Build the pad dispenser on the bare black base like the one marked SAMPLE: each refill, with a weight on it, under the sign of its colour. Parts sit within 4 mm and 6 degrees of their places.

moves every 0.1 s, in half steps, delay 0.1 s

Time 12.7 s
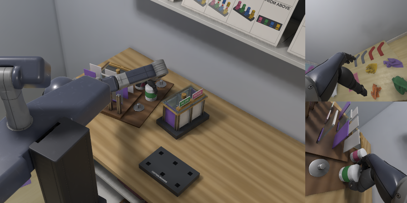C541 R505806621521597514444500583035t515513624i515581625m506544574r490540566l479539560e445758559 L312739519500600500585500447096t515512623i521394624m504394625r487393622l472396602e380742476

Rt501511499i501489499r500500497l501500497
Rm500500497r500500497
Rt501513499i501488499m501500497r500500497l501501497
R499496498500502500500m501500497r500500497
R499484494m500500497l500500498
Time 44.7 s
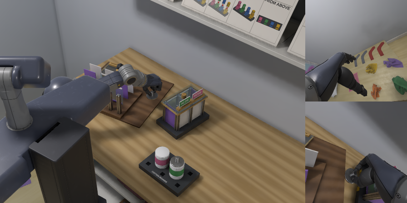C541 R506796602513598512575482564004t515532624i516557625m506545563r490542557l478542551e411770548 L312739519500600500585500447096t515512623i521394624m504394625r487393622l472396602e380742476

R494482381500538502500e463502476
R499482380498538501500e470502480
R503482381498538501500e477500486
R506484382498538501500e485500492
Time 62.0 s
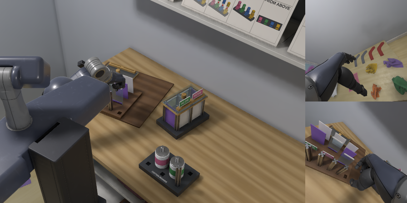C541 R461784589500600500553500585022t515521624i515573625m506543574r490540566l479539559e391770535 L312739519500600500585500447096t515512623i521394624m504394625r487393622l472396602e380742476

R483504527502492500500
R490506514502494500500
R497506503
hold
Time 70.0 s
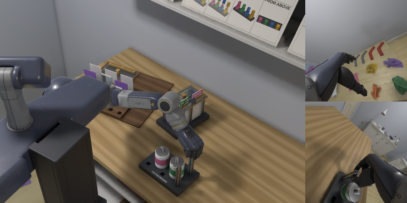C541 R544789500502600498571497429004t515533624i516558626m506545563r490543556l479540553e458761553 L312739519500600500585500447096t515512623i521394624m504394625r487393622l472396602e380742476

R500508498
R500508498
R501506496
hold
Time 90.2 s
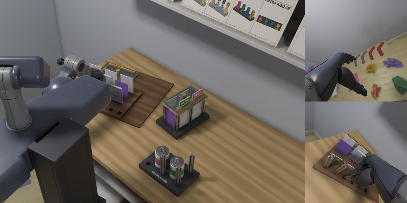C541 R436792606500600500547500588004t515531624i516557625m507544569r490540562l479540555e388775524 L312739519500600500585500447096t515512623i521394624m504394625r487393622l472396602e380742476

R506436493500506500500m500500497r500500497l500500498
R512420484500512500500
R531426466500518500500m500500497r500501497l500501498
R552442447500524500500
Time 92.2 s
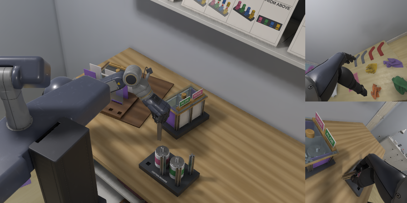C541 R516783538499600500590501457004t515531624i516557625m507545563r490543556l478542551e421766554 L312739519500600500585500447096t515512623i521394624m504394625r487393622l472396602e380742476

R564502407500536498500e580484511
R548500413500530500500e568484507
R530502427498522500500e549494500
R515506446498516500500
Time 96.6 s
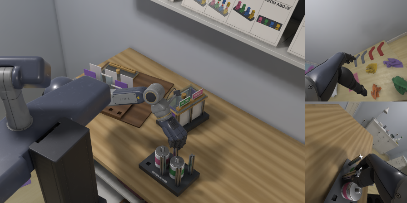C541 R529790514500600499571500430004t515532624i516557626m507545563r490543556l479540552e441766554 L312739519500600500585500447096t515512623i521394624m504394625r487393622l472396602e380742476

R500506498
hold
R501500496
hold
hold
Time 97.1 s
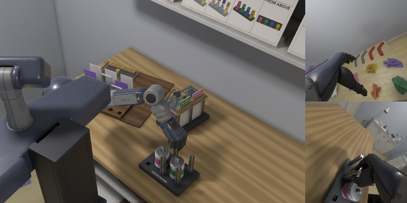C541 R529792514499600499572500430004t516532624i516557626m507545563r490543556l479540552e441767554 L312739519500600500585500447096t515512623i521394624m504394625r487393622l472396602e380742476

R500500498t501507498i501493498l500499501
Rt500499500i500499500l500500501
R500500498t500499500i500502500l500501500
R501498496t500498500i500503500l500501500
R501484496t500497500i499504500
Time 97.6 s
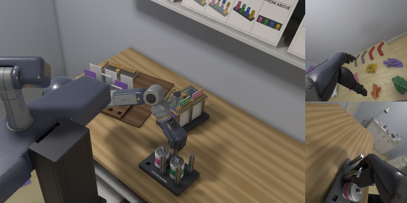C541 R529792514499600499571500430007t515530625i516559626m507545563r490543556l478541552e440767554 L312739519500600500585500447096t515512623i521394624m504394625r487393622l472396602e380742476

R500466498t500492500i499510500m500500502r500499502l500500501
R495448503500498500500t500490500i499512500m500497504r500497503l500500503
R487436511500492500500t500494500m500499507r500499505l501498505
R466440531502484500500m500500504r500499503
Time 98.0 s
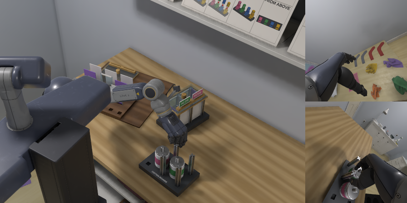C541 R529784515500600499572500431020t515522625i515570626m507543566r490541558l478541554e442764555 L312739519500600500585500447096t515512623i521394624m504394625r487393622l472396602e380742476

R444454552502476500500m499500506r500500502l500500502e443486513
R428472567500470500500m499500505r500500502l500500502e415500504
R420486575500464500500m500500502r500500502e402512490
R417498578500460502500m500501502r500500502e397520475
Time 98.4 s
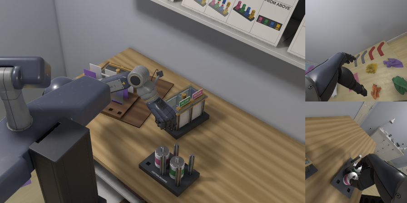C541 R516775527500600500584500446022t515521624i515573626m506543573r490541562l478539558e431761558 L312739519500600500585500447096t515512623i521394624m504394625r487393622l472396602e380742476

R417504578500458502500r500500502l501500501e400522463
R417508576500454500500r500500502
R417510576502452500500r500500502
R417510576501452502500
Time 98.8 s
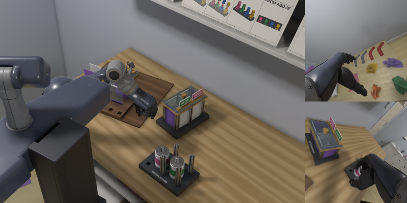C541 R497776545501600499597499477023t515521625i515573626m506544574r490541564l479539559e409766550 L312739519500600500585500447096t515512623i521394624m504394625r487393622l472396602e380742476

R415510576500450502500r500499501
R415510578500448500500
R417510578502450500500
R417510576501450502500e462508455
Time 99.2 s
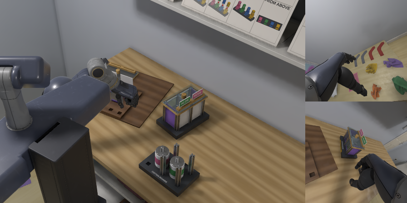C541 R481779560501600499599499510023t515521625i515573626m506544574r490540566l479539559e395772536 L312739519500600500585500447096t515512623i521394624m504394625r487393622l472396602e380742476

R417510576501448502500e468504461
R417508578502450500500e475504467
R417508578502452500500e482502473
R417506578500454502500
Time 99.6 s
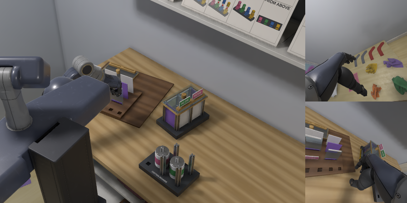C541 R460781580501600500586500551023t515521625i515573626m506544574r490540566l479539559e388773527 L312739519500600500585500447096t515512623i521394624m504394625r487393622l472396602e380742476

R417506578500454500500
R419504579502458500500
R420504575502462500500
R427504569502466500500
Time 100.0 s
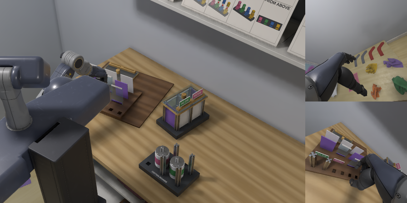C541 R441783597501600499565500576023t515521625i515573626m506544574r490540566l479539559e386773525 L312739519500600500585500447096t515512623i521394624m504394625r487393622l472396602e380742476

R436504560501472502500e491484510
R451504548501480502500e491484510
R465504535502488500500
R479506519502492500500
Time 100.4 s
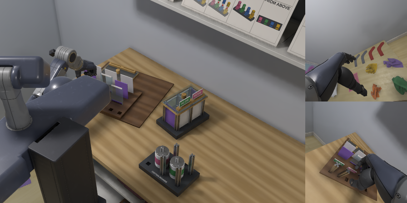C541 R428784610500600499550500587023t515521625i515573626m506544574r490540566l479539559e384770527 L312739519500600500585500447096t515512623i521394624m504394625r487393622l472396602e380742476

R489508510
R497506503
hold
R501498496
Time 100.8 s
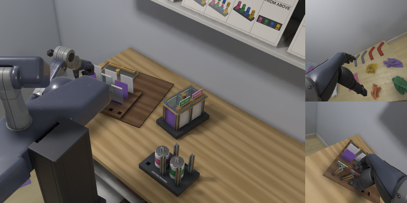C541 R426786612500600500547500588023t515521625i515573626m506544574r490540566l479539559e384770527 L312739519500600500585500447096t515512623i521394624m504394625r487393622l472396602e380742476

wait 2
R500498498500498500500
R500504498500500500500t500505500i500493500
R501514496
R501524496t500505500i500492500
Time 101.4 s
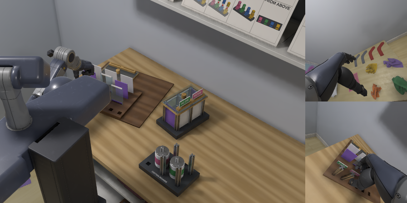C541 R426787612500600500547500588019t515523625i515570626m506544574r490540566l479539559e384770527 L312739519500600500585500447096t515512623i521394624m504394625r487393622l472396602e380742476

R501530496t500505500i501492500
R501526496t500504500i501492500
R500514498t500505500i501492500
R500504498t500505500i501492500
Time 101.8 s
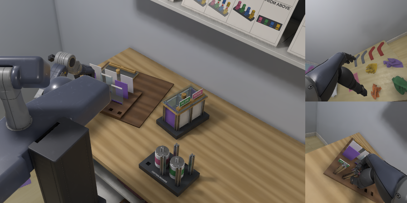C541 R426793612500600500547500588008t515529625i516560626m506544574r490540566l479539559e386773524 L312739519500600500585500447096t515512623i521394624m504394625r487393622l472396602e380742476

Rt500505500i501492499
Rt500503499i501494498
Rt500509497i501490496m500500498r500501498l500500498
Rt501514495i502487494m500500497r500500497
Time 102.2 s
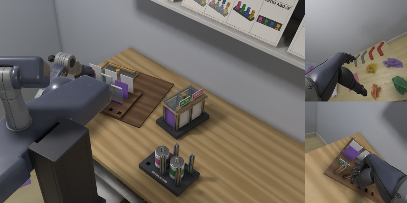C541 R426793612500600500547500588006t515529625i516556626m506544574r490540566l479539559e386773524 L312739519500600500585500447096t515512623i521394624m504394625r487393622l472396602e380742476

Rm500500497l501500497
Rm500500497r500500497
Rm500500497r500500497l501501498
Rm500500497r500500497l500500498
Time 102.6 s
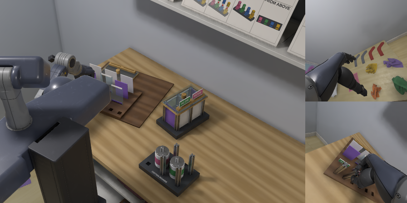C541 R426793612500600500547500588004t515531624i516556626m506544570r490540562l479539556e386773524 L312739519500600500585500447096t515512623i521394624m504394625r487393622l472396602e380742476

hold
Rm500500497r500500497l500500498
R501496496
hold
Rm500500497r499501498l500501498
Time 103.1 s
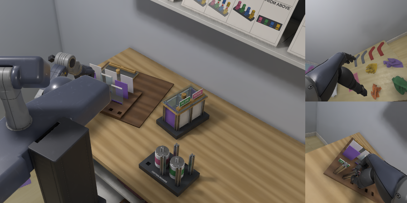C541 R426793612500600500548500588004t515531624i516556625m506544566r491540558l479540553e386773524 L312739519500600500585500447096t515512623i521394624m504394625r487393622l472396602e380742476

hold
hold
R500482498m500501498r500502499l500501499
R501462496500502500500
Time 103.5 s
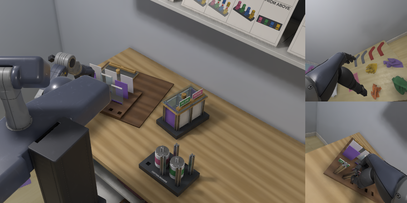C541 R426793612500600500547500588004t515531624i516556625m506544564r490541557l478541552e386773524 L312739519500600500585500447096t515512623i521394624m504394625r487393622l472396602e380742476

R504442493500506500500
R510432486500510500500
R522438468500516500500
R538456448500522500500e488488499
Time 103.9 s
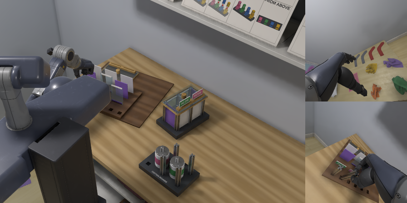C541 R427782611500600500551500586005t515531624i516556625m506545562r490542556l478542551e384769528 L312739519500600500585500447096t515512623i521394624m504394625r487393622l472396602e380742476

R553480427500530500500e493504486
R563496413500538500500e499518477
R569506406500544500500e504524474
R571512406500548500500
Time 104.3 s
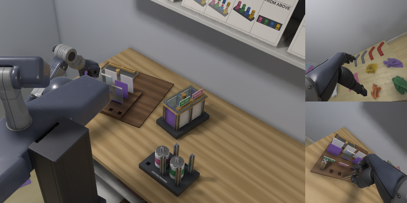C541 R437777597500600500569500573005t515531624i516556625m506545562r490542556l478542551e383769526 L312739519500600500585500447096t515512623i521394624m504394625r487393622l472396602e380742476

R571512404498552500500
R571512404498554500500
R571510404498556500500
R571508404498556500500
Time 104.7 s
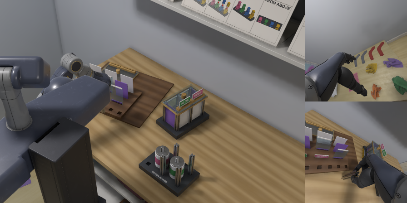C541 R451779579500600500589500546005t515531624i516556625m506545562r490542556l478542551e385774521 L312739519500600500585500447096t515512623i521394624m504394625r487393622l472396602e380742476

R571508404500556500500e512504511
R571506404500556500500
R571504406498556500500
R571504404498556500500
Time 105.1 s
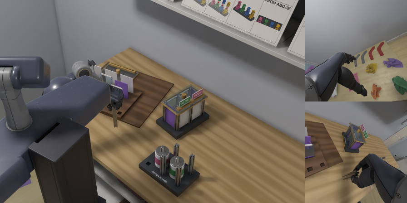C541 R468781556500600501600500500005t515531624i516556625m506545562r490542556l478542551e388776524 L312739519500600500585500447096t515512623i521394624m504394625r487393622l472396602e380742476

R571502404500554500500
R571500404500550500500t502512497r500501500
R571500404498546500500
R570500408498544500500
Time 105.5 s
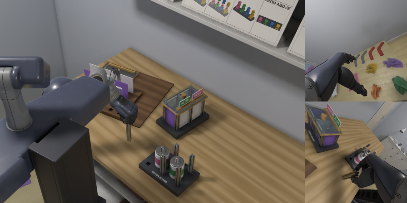C541 R484782536499600501592501461005t515531624i516556625m506545562r490542556l478542551e397775535 L312739519500600500585500447096t515512623i521394624m504394625r487393622l472396602e380742476

R564500417500538500500
R556502425500530498500t502513496i502488496
R542508440499520498500
R529512458498512500500
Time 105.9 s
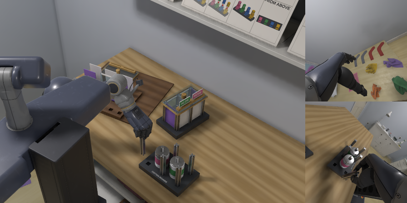C541 R496783520499600501579501438005t516531624i516556625m506545562r490543556l478542551e413773546 L312739519500600500585500447096t515512623i521394624m504394625r487393622l472396602e380742476

R516514477500508500500
R506514491
R500510498
R500504498
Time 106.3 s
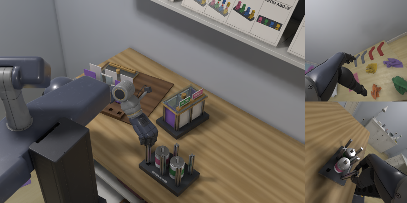C541 R502786513499600500573501431005t516531624i516557626m506545562r490543556l478542551e418774547 L312739519500600500585500447096t515512623i521394624m504394625r487393622l472396602e380742476

hold
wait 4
R500500498
hold
hold
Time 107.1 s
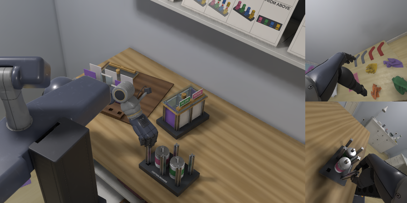C541 R502787513500600500573500431005t516531624i516557626m506545562r490543556l478542551e417774546 L312739519500600500585500447096t515512623i521394624m504394625r487393622l472396602e380742476

hold
Rt501512497i503486495l501499501
hold
hold
Ri501487495l501499501
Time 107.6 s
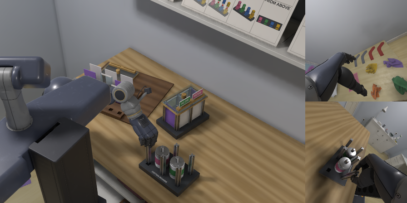C541 R502787513500600500573500431005t516531624i517557626m506545562r490543556l479541552e417774546 L312739519500600500585500447096t515512623i521394624m504394625r487393622l472396602e380742476

hold
Rl501499501
hold
hold
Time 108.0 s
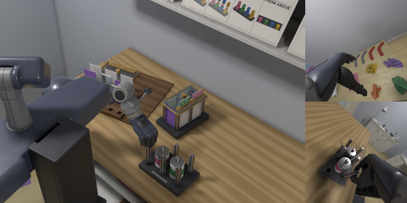C541 R502787513500600500573500431005t516531624i516556626m506545562r490543556l479540552e417774546 L312739519500600500585500447096t515512623i521394624m504394625r487393622l472396602e380742476

hold
R503500497500502502500
R505502497499506504500
R505502497
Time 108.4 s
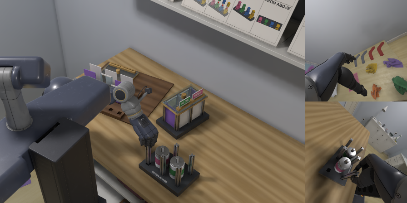C541 R502787513499600500572501430005t516531624i516556626m506545562r490543556l479540552e418774546 L312739519500600500585500447096t515512623i521394624m504394625r487393622l472396602e380742476

hold
R500498498500500500500
hold
hold
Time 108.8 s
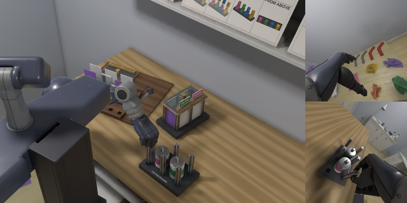C541 R502787513498600499571501429005t516531624i516556626m506545562r490543556l479540552e419774547 L312739519500600500585500447096t515512623i521394624m504394625r487393622l472396602e380742476

hold
hold
hold
R501500496500498500500e497494503
R501498496502496500500
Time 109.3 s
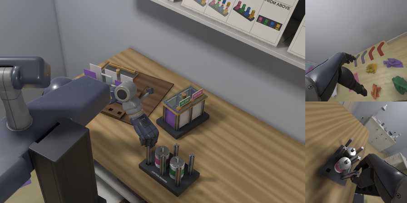C541 R502787513498600499571501429005t516531624i516556626m506545562r490543556l479540552e419774547 L312739519500600500585500447096t515512623i521394624m504394625r487393622l472396602e380742476

R500498498
hold
hold
hold
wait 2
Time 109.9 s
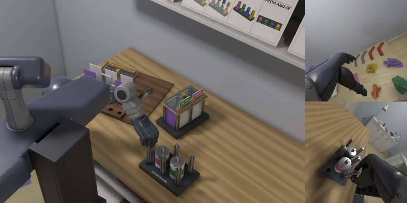C541 R502787513498600500572502431005t516531624i516556626m506545562r490543556l479540552e419773548 L312739519500600500585500447096t515512623i521394624m504394625r487393622l472396602e380742476

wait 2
R501502496
R501504496
R500506498
R500508498
R500508498
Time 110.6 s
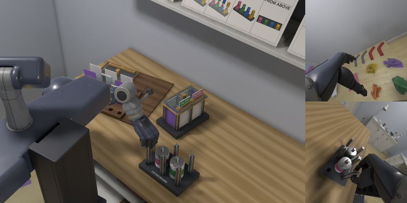C541 R502788513498600500572502430005t516531624i516556626m506545562r490543556l479540552e418773547 L312739519500600500585500447096t515512623i521394624m504394625r487393622l472396602e380742476

R501508496
R501508496
R500510498
R500508498
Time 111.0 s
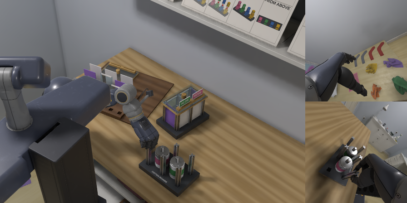C541 R502790513498600500572502431005t516531624i516556626m506545562r490543556l479540552e417774546 L312739519500600500585500447096t515512623i521394624m504394625r487393622l472396602e380742476

R500506498
hold
hold
hold
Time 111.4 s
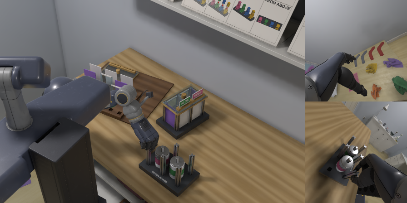C541 R502792513498600500572502431005t516531624i516556626m506545562r490543556l479540552e417775545 L312739519500600500585500447096t515512623i521394624m504394625r487393622l472396602e380742476

R501500496t501506499i501493498l500499501
Rt501500500i500499500l500500501
Rt500499500i500502500l500501500
R500498498t500498500i500503500l500501500
R500484498t500497500i500504500
R499466498t500493500i499511500m500500502r500499502l500500501
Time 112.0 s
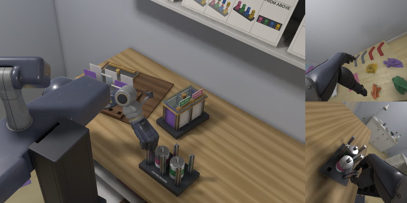C541 R502792513498600500572502431008t516529625i516558626m506545562r490543556l479540553e417775545 L312739519500600500585500447096t515512623i521394624m504394625r487393622l472396602e380742476

R493452504500496500500t499490500i499513500m500497504r500500504l500500503
R485446517500490500500t499494499m500499505r500499504l500499503
R465452541500482500500m500499508l500500502
R442466566500474500500i500502499r500497504l500500502
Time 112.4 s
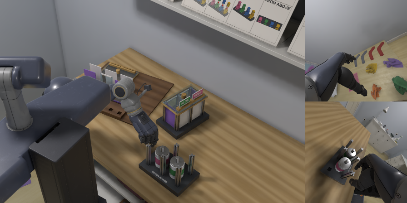C541 R501783515498600500574501433022t515520625i515571626m506543566r490543560l478540555e418771549 L312739519500600500585500447096t515512623i521394624m504394625r487393622l472396602e380742476

R428482581500466500500m500500506r500498504
R425496589500458500500t500500501m500500502r500499504
R426506591500454500500m500500502l501500502
R426510591502452500500r500500502
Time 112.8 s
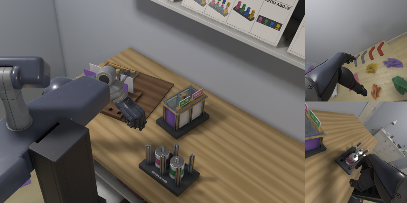C541 R486778532499600499589500454023t515520624i515573625m506543573r490540564l478540557e401773541 L312739519500600500585500447096t515512623i521394624m504394625r487393622l472396602e380742476

R427512589502450500500e445512431
R427514589501448502500l500500501
R426514591501446502500
R426512591502446500500
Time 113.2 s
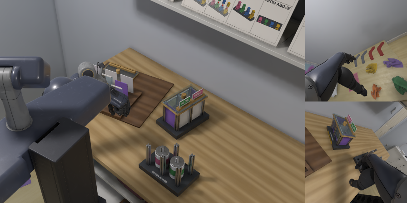C541 R470781552499600499599501489023t515520625i515573625m506543574r490540566l479539559e389776525 L312739518500600500585500447096t515512623i521394624m504394625r487393622l472396602e380742476

R424510590502446500500
R424508590502444500500
R426508591502444500500
R426506591502446500500
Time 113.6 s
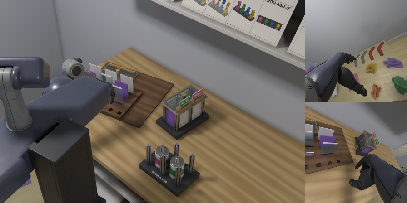C541 R453784572500600499595501531023t515520625i515573625m506543574r490540566l479539559e386778517 L312739519500600500585500447096t515512623i521394624m504394625r487393622l472396602e380742476

R426504591502448500500e488486505
R424502590502450500500
R425500589502454500500
R427496587502456500500
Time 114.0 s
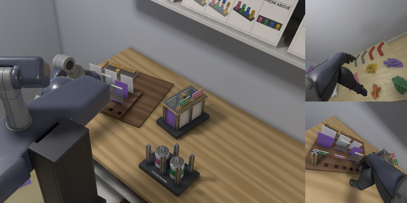C541 R438785590501600499579500562023t515520625i515573625m506543574r490540566l479539559e384775518 L312739519500600500585500447096t515512623i521394624m504394625r487393622l472396602e380742476

R434494583502462500500
R443494572503470503500
R455496557503478503500
R469498542502484500500
